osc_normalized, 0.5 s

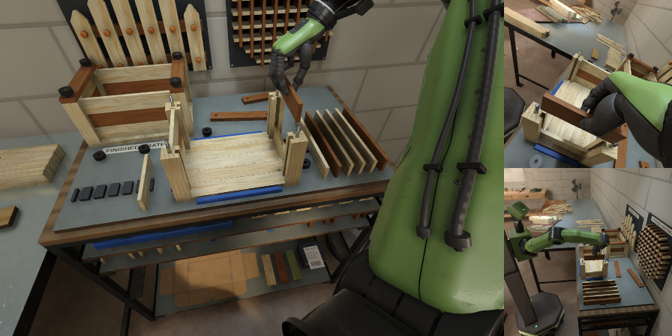R 485 -412 1079, -14 9 -99, 43 90 2, 5, tips 14 37 124, 24 57 125, 6 57 125, -10 43 56. Base. Head -35 47. Camera 115 -47 1356, 56 -39 -73, -58 -82 0

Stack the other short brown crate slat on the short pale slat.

[0.002, -0.003, -0.105, 0.002, 0.004, 0.010, 1.00, 0.000, 0.000, 0.000, 0.000, 0.000, 0.000, 0.000, 0.000, 0.000, 0.000, 0.000, 0.000, 0.000, 0.000, 0.000, 0.000, 0.000]
